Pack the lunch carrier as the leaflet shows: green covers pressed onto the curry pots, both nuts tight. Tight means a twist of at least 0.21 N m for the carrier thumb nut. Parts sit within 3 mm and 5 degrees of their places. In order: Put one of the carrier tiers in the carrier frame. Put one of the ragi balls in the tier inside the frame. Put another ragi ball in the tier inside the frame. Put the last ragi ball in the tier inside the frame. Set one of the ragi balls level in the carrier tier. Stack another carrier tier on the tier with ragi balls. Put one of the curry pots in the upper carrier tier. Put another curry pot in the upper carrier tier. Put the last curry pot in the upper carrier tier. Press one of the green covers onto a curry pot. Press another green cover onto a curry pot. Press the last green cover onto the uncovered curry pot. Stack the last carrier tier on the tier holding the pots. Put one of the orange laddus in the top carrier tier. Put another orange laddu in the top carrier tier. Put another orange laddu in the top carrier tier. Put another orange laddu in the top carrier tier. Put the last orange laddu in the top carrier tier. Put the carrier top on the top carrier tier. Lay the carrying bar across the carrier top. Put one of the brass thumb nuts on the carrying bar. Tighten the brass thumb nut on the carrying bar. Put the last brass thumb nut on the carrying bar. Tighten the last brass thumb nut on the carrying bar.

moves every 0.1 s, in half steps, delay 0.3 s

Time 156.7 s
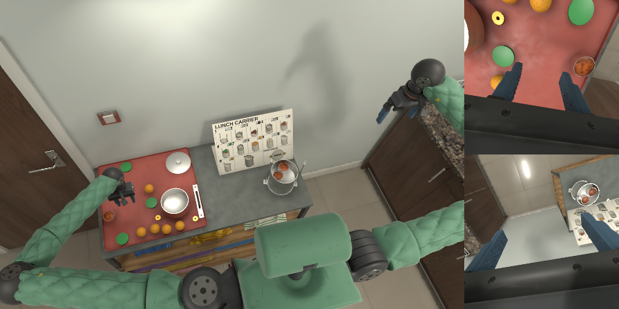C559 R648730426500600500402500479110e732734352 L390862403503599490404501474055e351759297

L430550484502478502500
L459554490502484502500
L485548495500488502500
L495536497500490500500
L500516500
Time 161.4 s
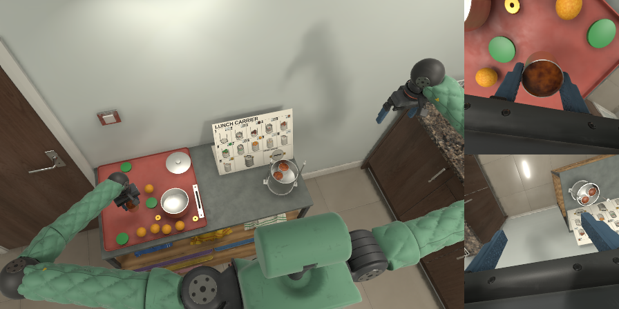C559 R648730426500600500402500479110e732734352 L397872404505600492419500442052e351762301

L612462520500494498500e517498579
L610462520500494500500e520498584
L610462520500494500500e523494588
L612464520500494500500e525492591
L608464519500494498500e531492592
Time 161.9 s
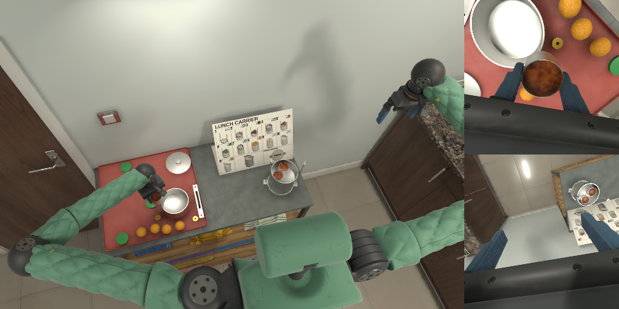C559 R648730426500600500402500479110e732734352 L423863409506600492422500438052e353760317

L609464518500494498500
L610462520500494500500
L613462518500494500500
L612462520500494498500e553492602
L608464519500494498500e554488598
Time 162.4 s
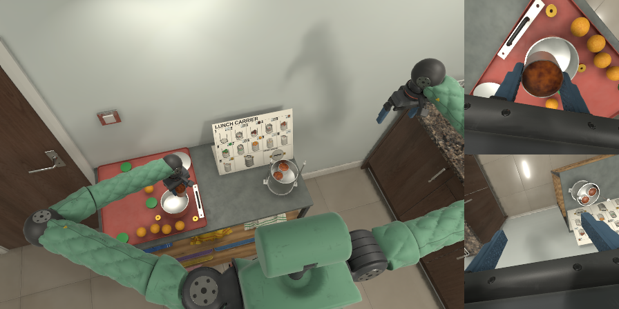C559 R648730426500600500402500479110e732734352 L454854416506600493425500433052e360758338

L608462519500494498500e560492598
L609464518500494500500e564498596
L606464519500494500500e569496593
L610464520500494498500e577488595
L610466520500494498500
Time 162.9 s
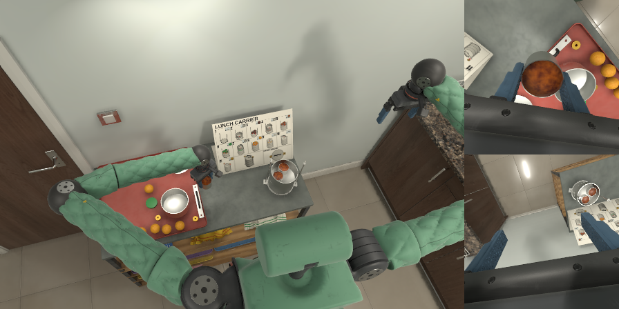C559 R648730426500600500402500479110e732734352 L483845421507600493429500429052e373755362

L615466519500494498500
L609472517500494500500e586496582
L610470520500494500500e590496579
L612472520500494500500e597494578
L610474520500494498500e596500570
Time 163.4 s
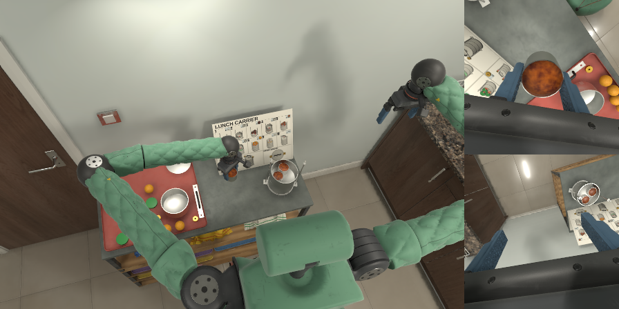C559 R648730426500600500402500479110e732733352 L512837427507599493433499426052e391753384

L614474521502494498500e606494570
L613486518502494500500e606506564
L612482520502494500500e607502558
L613488518500492498500e608508552
L612486520500492498500e611508548
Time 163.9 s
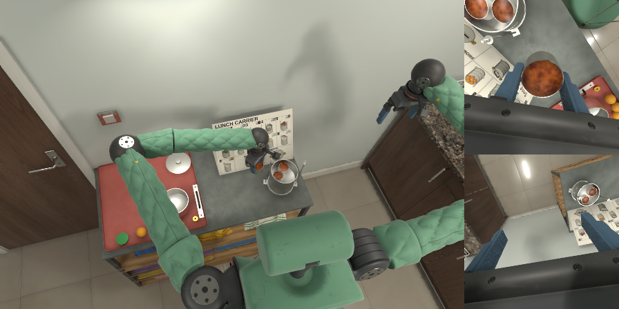C559 R648730426500600500402500479110e732733352 L541831433507600493437499422052e415751403

L608508519500494498500e614520543
L600530518502496498500
L585564513502496500500
L563582511
L536596505e555568511
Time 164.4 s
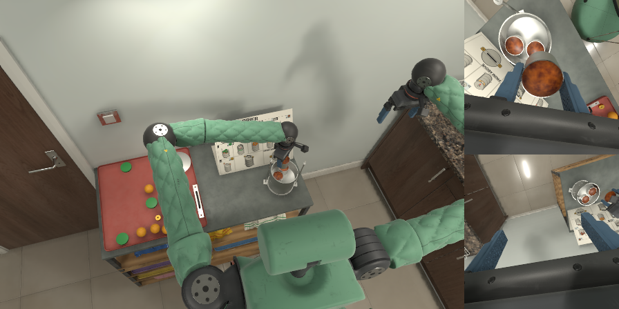C559 R648730426500600500402500479110e732732352 L570831439508600494442499418052e442750416

L516588501500500498500e536560505
L502570498e524546503
L499552496
L496528497
hold
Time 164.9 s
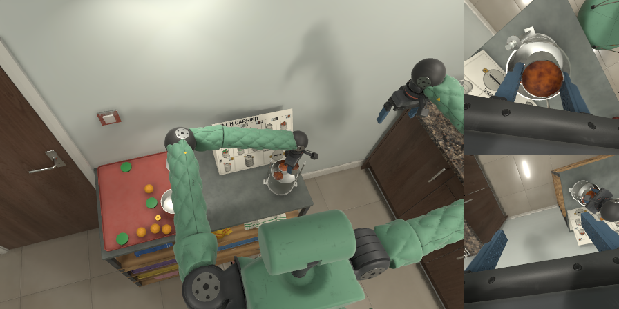C559 R648730426500600500402500479110e732732352 L583852441508600494443499418052e458763420

hold
hold
L498496498
hold
hold
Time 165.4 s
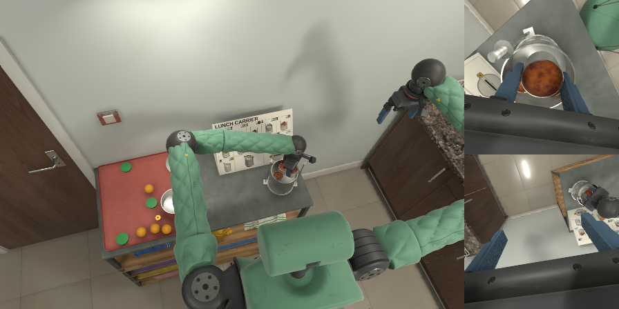C559 R648730426500600500402500479110e732733352 L583858441508600494443500418052e459768420

L495496495
hold
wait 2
L498510498
L498528498
L496548497
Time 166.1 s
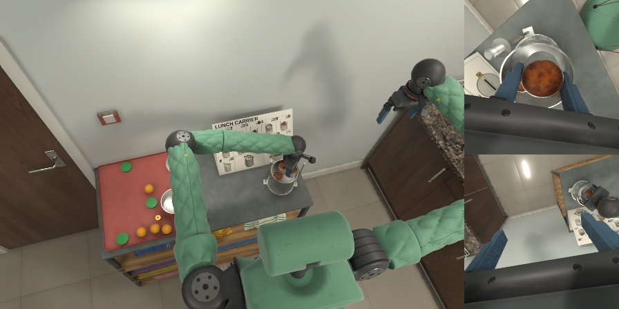C559 R648730426500600500402500479110e732733352 L583858441508600494443500418052e459768420

L499558496e519540498
L499558496e521538498
L501544496e519534498
L499534494e518528500
L501520496e515522499
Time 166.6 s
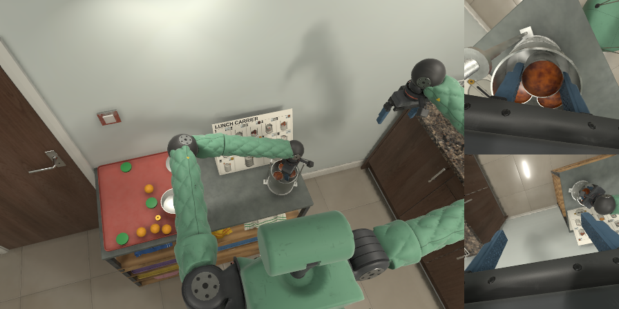C559 R648730426500600500402500479110e732733352 L583869441508600494443499418052e460774419

L500510498e515518499
L500506498e514512501
L498502498e512510500
Le510510500
hold
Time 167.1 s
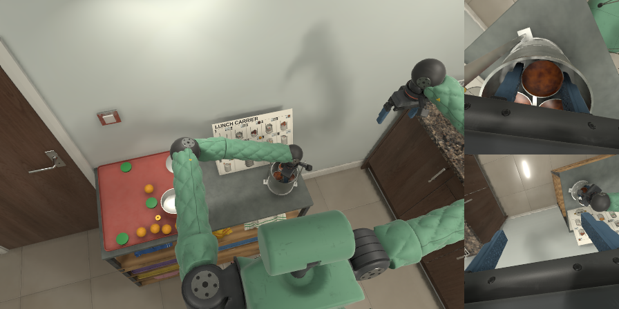C559 R648730426500600500402500479110e732732352 L583876441508600494443500418052e462779419

hold
hold
hold
L499498496500500500504
hold
hold
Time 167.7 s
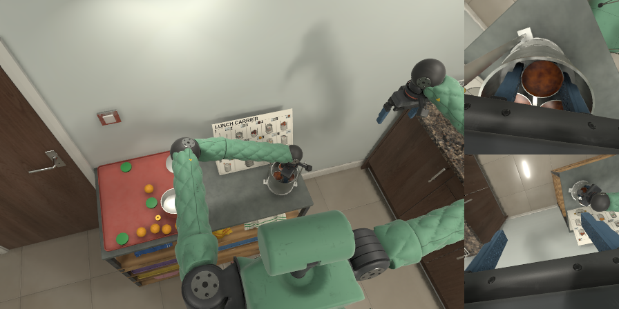C559 R648730426500600500402500479110e732733352 L583877441508600494443500418052e462779419

hold
L498496498
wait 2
L498488498
L498476498
L498456498
L498438498
L496412497e495456505
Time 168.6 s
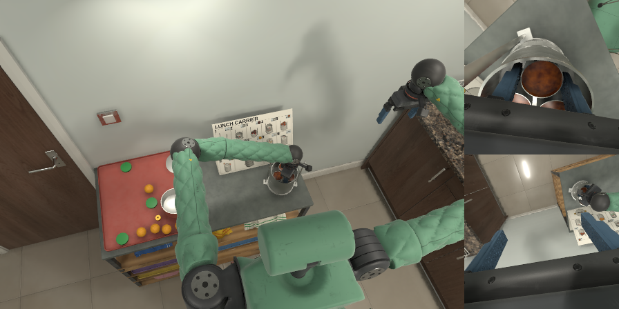C559 R648730426500600500402500479110e732732352 L583876441508600494443500418056e462779419

L495392497e495444505
L488380500e487436504
L478384500e478438500
Re497500504 L455394503500504500500e462444495
L431410507502508502500
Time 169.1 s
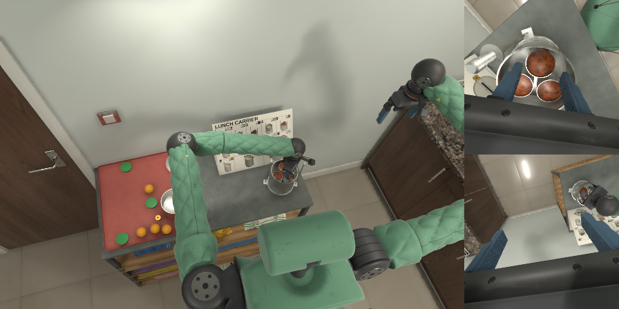C559 R648730426500600500402500479110e732732352 L583858441508600494443500418056e459768420

L404440510503514505500
L390468511503518505500
L382490511503518505500e420490472
L382500511503518505500e423492468
L381506513503520505500e420492464
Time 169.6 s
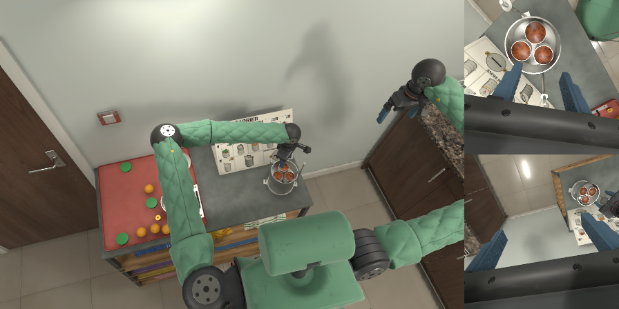C559 R648730426500600500402500479110e732732352 L569835442506600496439500421056e445753417

L384514510503520505500e426506463
L381506515503518505500e423496458
L380512511503518505500
L384516512505518503500
L385516512505520503500e432506454
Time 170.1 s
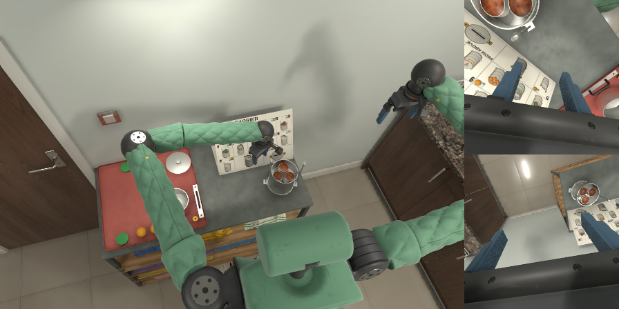C559 R648730426500600500402500479110e732733352 L540835446502600498426500432056e422750407

L384518512505520505500e440504455
L384520512505518505500e442502454
L384524512505518503500
L383520513505518503500
L385522512505518503500
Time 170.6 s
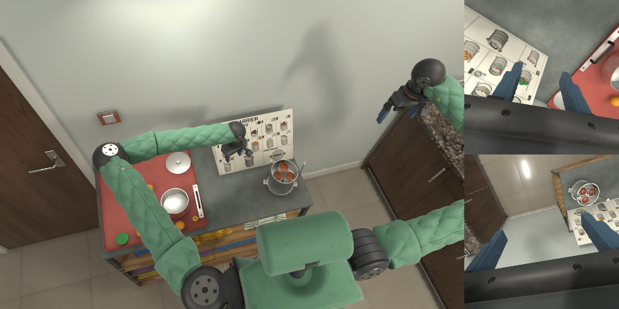C559 R648730426500600500402500479110e732733352 L509839450499600502416500446056e401750393

L383524514505518503500e449508447
L385524512505518503500e457506451
L385522514505520503500e459508451
L385524512506520501500e458514447
L387522512506518501500e466512455
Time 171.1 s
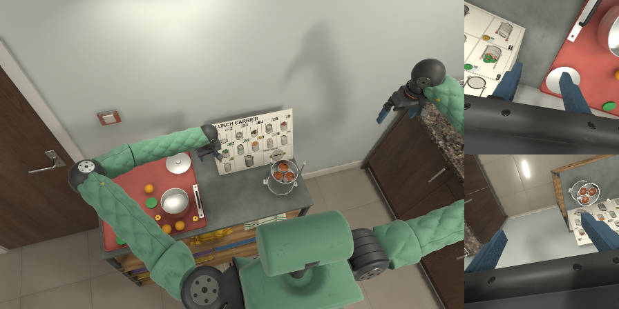C559 R648730426500600500402500479110e732733352 L483845453497600506409500459056e384752377

L386528510505518503500e467520453
L383522514505518503500e470514455
L385524512506518501500e472516456
L389520513506518501500e477512463
L387524512506518501500e479514463
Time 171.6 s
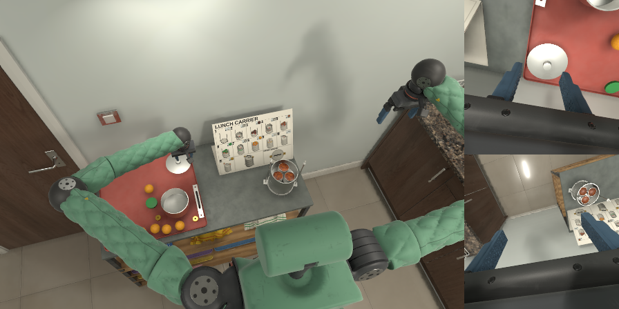C559 R648730426500600500402500479110e732734352 L453852457497599511403500475056e373754362

L383526514506520501500e482520466
L385526512506520499500e484520468
L385524512508518500500e487516473
L385524512508518500500e489518475
L385524512506518501500e494522487
